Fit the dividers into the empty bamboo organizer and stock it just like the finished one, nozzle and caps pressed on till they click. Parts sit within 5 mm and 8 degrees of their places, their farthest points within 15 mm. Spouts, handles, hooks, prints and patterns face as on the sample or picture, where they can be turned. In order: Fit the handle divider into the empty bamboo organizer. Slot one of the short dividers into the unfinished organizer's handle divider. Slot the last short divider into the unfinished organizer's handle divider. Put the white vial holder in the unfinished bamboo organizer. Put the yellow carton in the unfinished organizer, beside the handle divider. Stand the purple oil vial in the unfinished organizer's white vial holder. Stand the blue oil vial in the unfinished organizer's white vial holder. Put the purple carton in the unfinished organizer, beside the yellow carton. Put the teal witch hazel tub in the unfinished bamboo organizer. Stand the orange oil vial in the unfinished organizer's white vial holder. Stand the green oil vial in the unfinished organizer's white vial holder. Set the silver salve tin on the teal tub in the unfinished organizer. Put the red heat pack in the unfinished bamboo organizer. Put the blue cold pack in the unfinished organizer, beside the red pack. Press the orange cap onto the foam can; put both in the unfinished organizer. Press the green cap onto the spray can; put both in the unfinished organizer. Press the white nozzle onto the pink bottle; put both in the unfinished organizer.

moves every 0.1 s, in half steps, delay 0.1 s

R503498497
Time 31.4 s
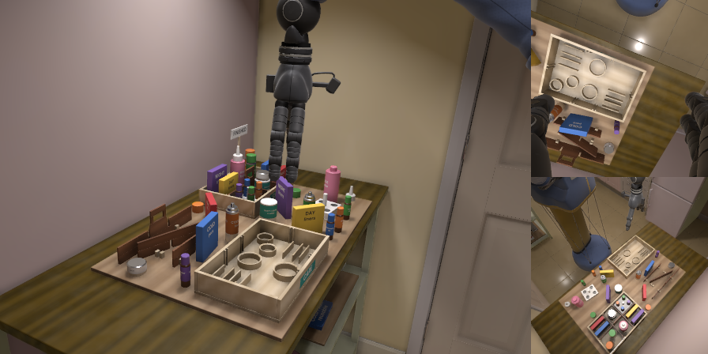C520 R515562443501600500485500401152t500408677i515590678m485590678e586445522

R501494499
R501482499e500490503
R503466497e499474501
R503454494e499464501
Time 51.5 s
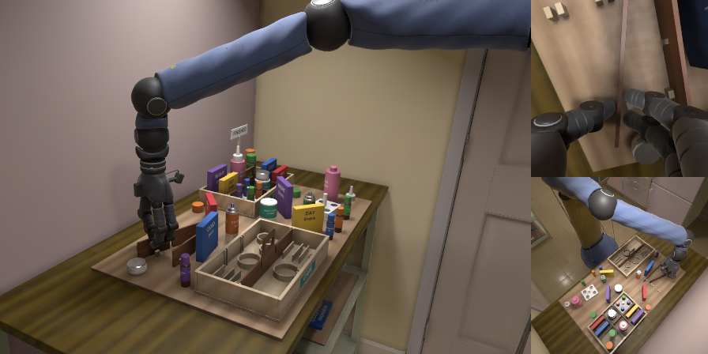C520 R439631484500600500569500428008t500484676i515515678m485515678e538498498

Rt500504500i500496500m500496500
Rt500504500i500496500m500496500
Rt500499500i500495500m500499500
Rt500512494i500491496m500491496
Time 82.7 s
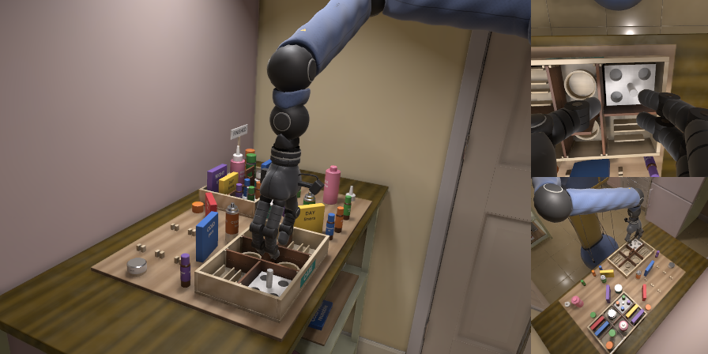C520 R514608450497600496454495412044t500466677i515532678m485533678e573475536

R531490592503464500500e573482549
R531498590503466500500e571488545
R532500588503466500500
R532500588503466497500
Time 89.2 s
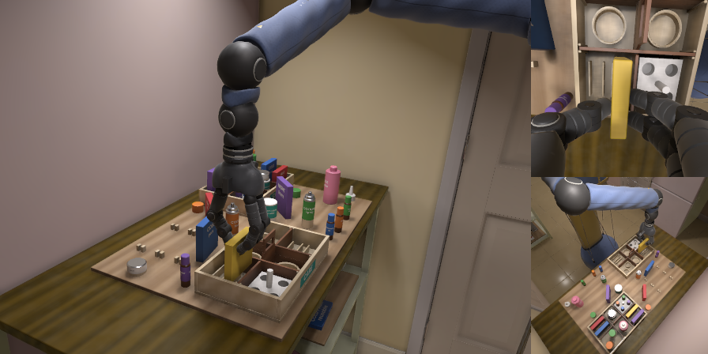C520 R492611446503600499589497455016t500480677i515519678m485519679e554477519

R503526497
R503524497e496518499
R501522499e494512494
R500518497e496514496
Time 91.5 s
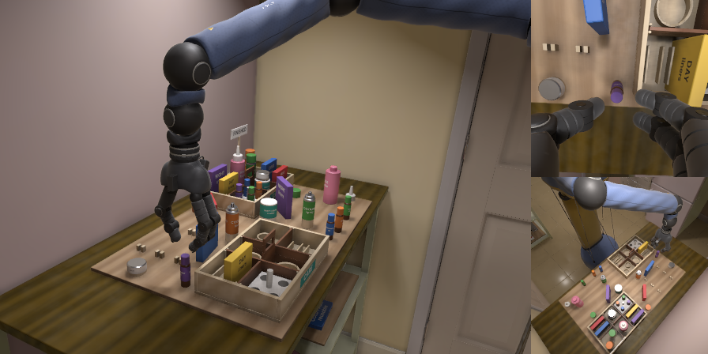C520 R463614450501600499589499455036t500470677i515528679m485528679e544481506

hold
hold
hold
hold
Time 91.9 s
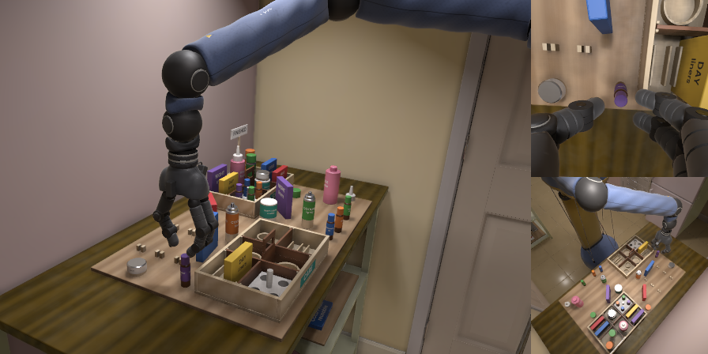C520 R463615450500600500589499455036t500470677i515528679m485528679e543481506

R501498496
hold
R503498497
hold
hold
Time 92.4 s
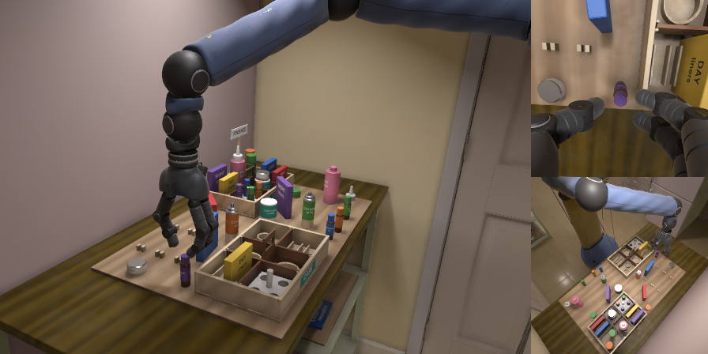C520 R463615450500600500589500455036t500470677i515528679m485528679e543481506

hold
R500512497t500509500i500491500m500490500
R500526497t500513500i500487500m500487500
R500530497t500513499i500487499m500486499
R500526497t500504499i500496499m500496499
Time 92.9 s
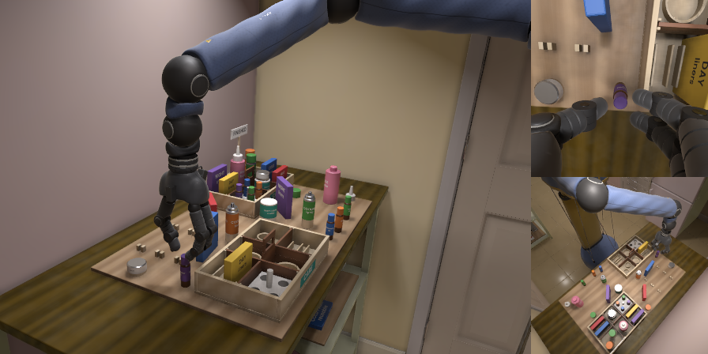C520 R463619450500600500590499455023t500477677i515522679m485522679e543483506

R501514499t500506498i500495498m500494498
Rt500501500i500499500m500499500
Rt500505499i500496499m500496499
R501496496t500507497i500494498m500494498
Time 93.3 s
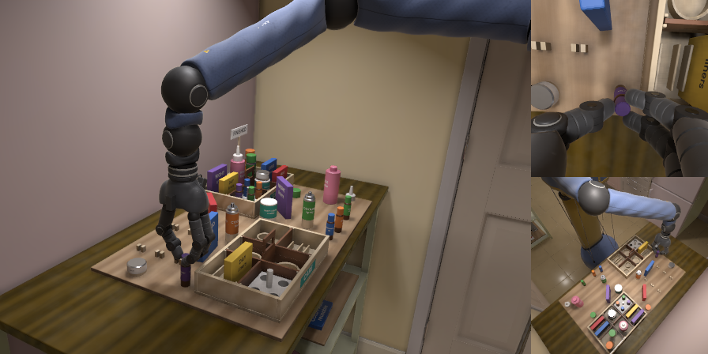C520 R463622450500600500589499455009t500483676i515516678m485515678e543486506

Rt500509496i500493497m500493497
Ri500493498m500493498
R501494499i500493498m500494498
R503480497
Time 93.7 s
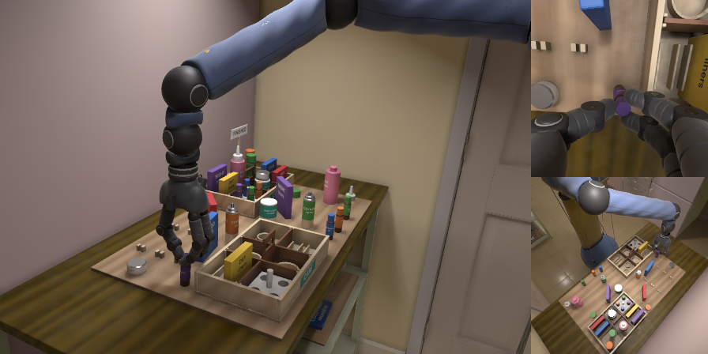C520 R463622450500600500589500455006t500485675i515515677m485513677e543486506

R503460497
R507436496500506500500e506462503
R516420493500512500500
R527412488500520500500
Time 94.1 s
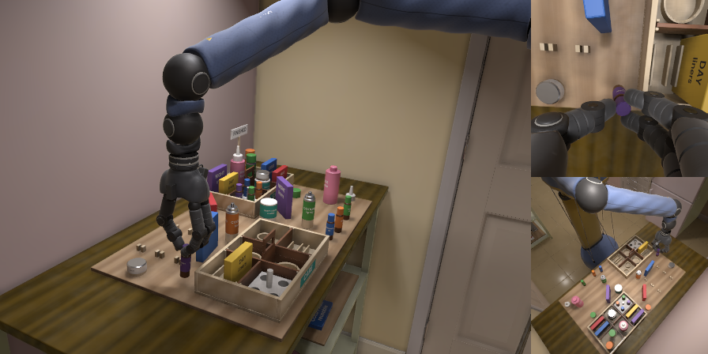C520 R464612450500600500588500453006t500485675i515515678m485513677e545477508

R540418484499528499500
R544434482499532499500
R546452481499534499500
R546466481499534499500e517488517
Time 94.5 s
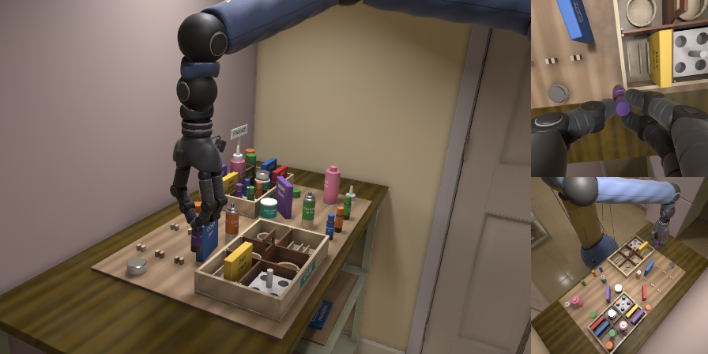C520 R472596447499600499576500435006t500485675i515515678m485513677e551471514

R547474480499534499500e514478512
R548480481497534497500e514472509
R548486481497536497500e514484512
R548492481499536499500
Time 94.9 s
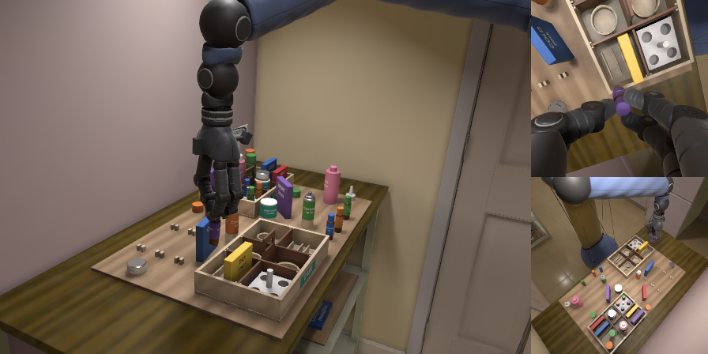C520 R482591444500600498556499417006t500485675i515514678m485513677e555466517

R547496482499534499500
R548504484499534496500
R548514481499534496500
R547530480499534499500
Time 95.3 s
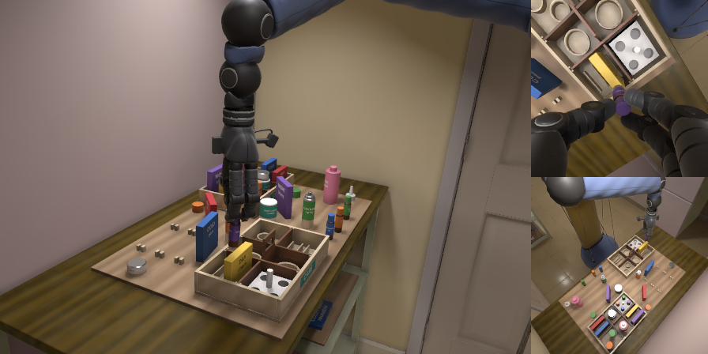C520 R493592440501600497532497405006t500485675i515514678m485513677e557469521

R544548482499532499500
R534566486499524499500e497554506
R523574489499516499500t500507498i500492497m500495498e494550503
R513560493500508500500e496546501
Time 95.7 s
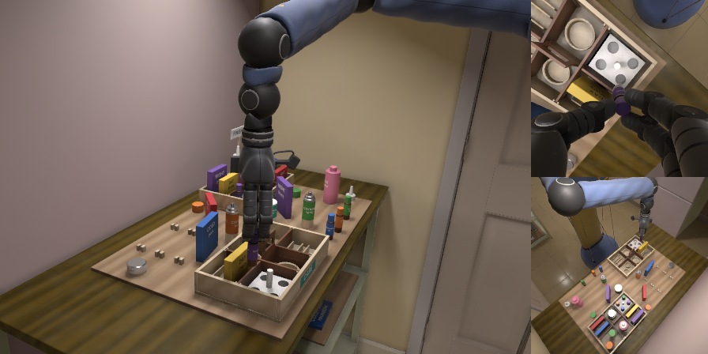C520 R501602437501600497513496401006t500485675i515515678m485513677e558477523

R504538496e497532500
R503516497
hold
hold
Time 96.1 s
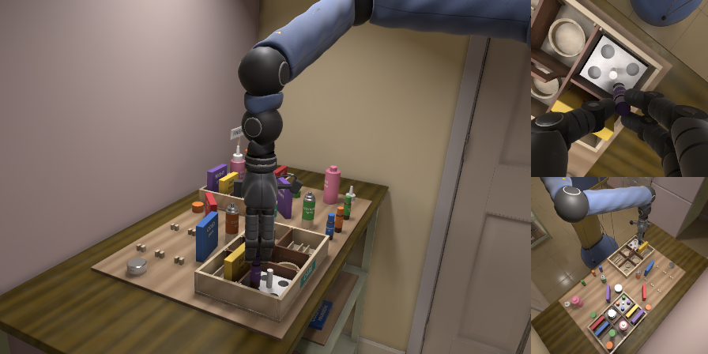C520 R502612437501600496509496400006t500485676i515514678m485513677e557483523

R500498497
hold
R499506499499500499500
R499514501
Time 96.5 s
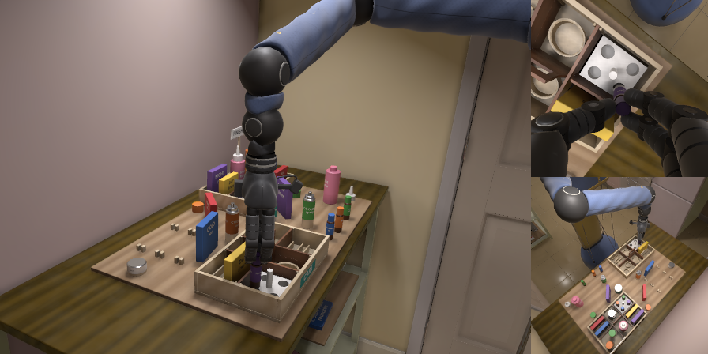C520 R502612437501600496509496400006t500485676i515514678m485513677e557484523

R499522501
R499526499
R500526497
R501520496
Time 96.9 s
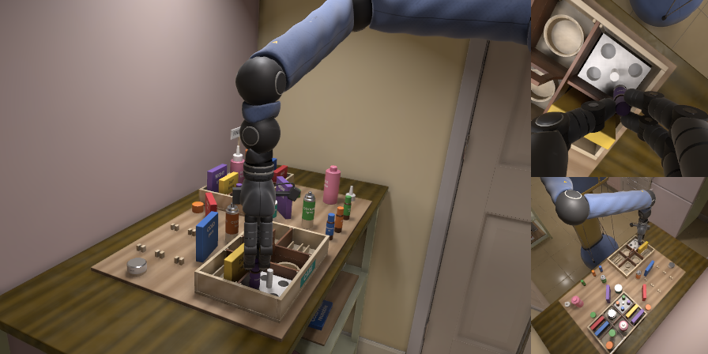C520 R502617437501600496509496401006t500485676i515514678m485513677e556487523

R501510496
hold
hold
Rt500506498i500494498m500497499
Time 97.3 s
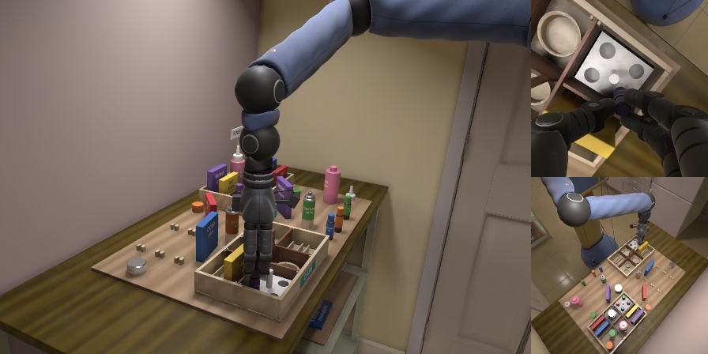C520 R502620437501600496509495401006t500485676i515514677m485512677e556489523

Rt500502499i500498499m500499499
Rt500499500i500501500m500501500
R501496496t500498500i500502500m500502500
R501482496t500497500i500503500m500503500
R504462501t500496500i500504500m500505500
R517444520500494500500t500488500i500513500m500515500e525460523
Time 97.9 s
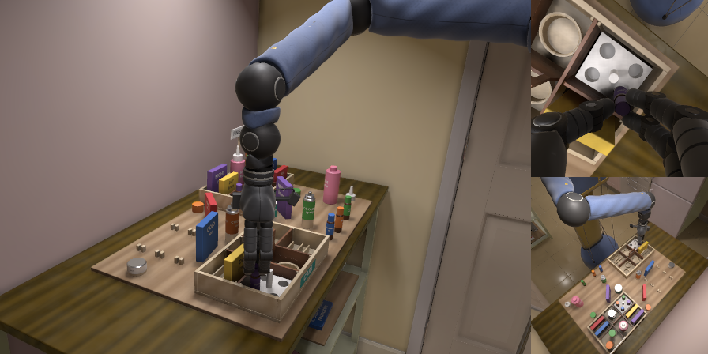C520 R502617437501600496509496401011t500482676i515517678m485515677e556489523

R533440543500488500500t500489500i500511500m500513500e546452542
R547454566500482500500t500491500e564462558
R558476580501478499500m500503500e572476561
R561490586503476500500m500501501e578484561
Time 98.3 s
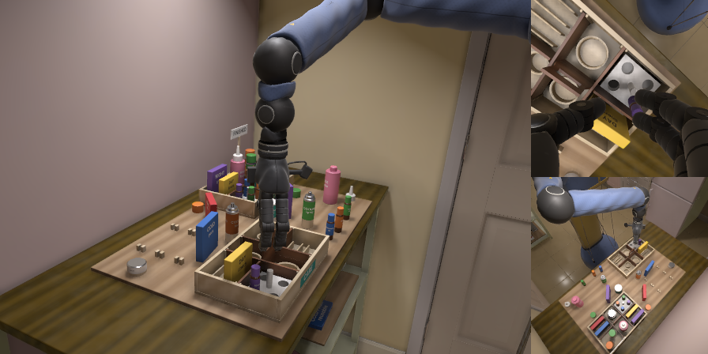C520 R510607449501600496519496402034t500471676i515528678m485528677e566480531

R564498586503476500500e585494565
R562498585501478499500e587494561
R562504585501478499500e590498555
R562506585503476500500e592500553
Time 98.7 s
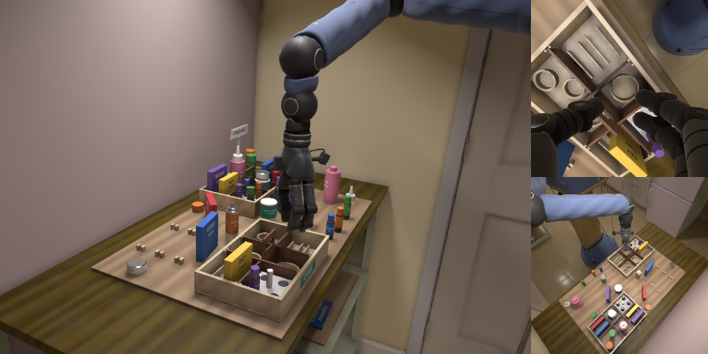C520 R523607469501600497537496407036t500470676i515528678m485529678e584476545

R562502587503476500500e595498550
R562504587503476500500e597500546
R562506585503476500500e598504541
R562506585503476500500e600506537
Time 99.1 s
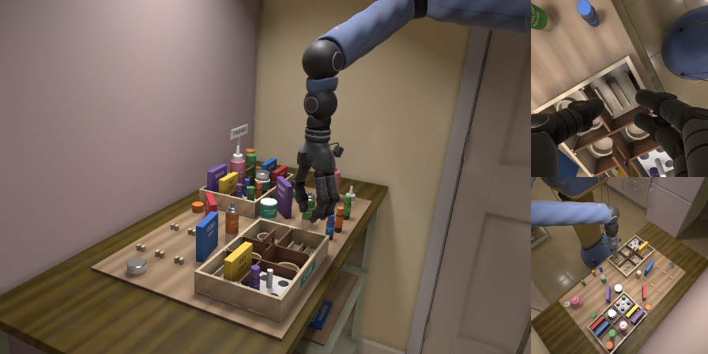C520 R539609491500600498555498417036t500470676i515528678m485529678e611476558

R562510585503478500500e597508531
R558514580503480500500e591512526
R551518570503480500500e580514520
R536520549503486500500
